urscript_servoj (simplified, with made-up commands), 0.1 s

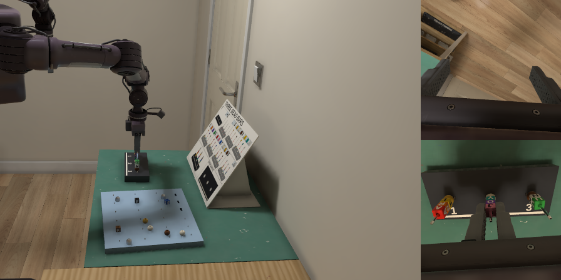R joints 88 15 -114 73 -66 5 -5, 532 -78 90, 0 -1 -100, -43 -90 1, 13. L joints 3 121 0 127 -72 26 131, 350 374 320, 0 0 -100, 0 100 0, 110. Torso joints 809. Base. Camera -267 -1477 764, 59 72 -36, 79 -61 8
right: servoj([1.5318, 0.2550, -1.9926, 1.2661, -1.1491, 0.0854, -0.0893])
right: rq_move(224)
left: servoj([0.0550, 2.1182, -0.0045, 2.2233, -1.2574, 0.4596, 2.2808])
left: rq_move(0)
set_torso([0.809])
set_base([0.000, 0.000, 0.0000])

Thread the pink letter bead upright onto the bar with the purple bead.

right: servoj([1.5310, 0.2546, -1.9930, 1.2658, -1.1491, 0.0853, -0.0894])
right: rq_move(197)
set_base([0.000, 0.000, -0.0002])
